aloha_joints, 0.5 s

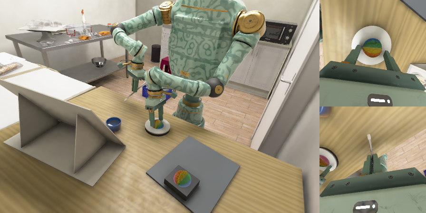R joints 66 39 -87 116 -153 104 57, 385 -149 98, 10 -2 -99, -23 -97 0, 6. L joints 32 -3 -40 83 127 143 83, 442 70 39, 8 22 -97, 97 19 13, 67. Torso joints 449. Base. Camera 967 501 554, -66 -53 -54, -66 75 7
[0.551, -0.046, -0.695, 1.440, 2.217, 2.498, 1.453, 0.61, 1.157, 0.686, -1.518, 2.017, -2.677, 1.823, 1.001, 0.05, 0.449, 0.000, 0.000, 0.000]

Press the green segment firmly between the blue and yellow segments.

[0.371, -0.045, -0.321, 1.670, 2.536, 2.301, 1.419, 0.55, 1.155, 0.687, -1.518, 2.015, -2.676, 1.821, 1.000, 0.00, 0.450, 0.000, 0.000, 0.000]
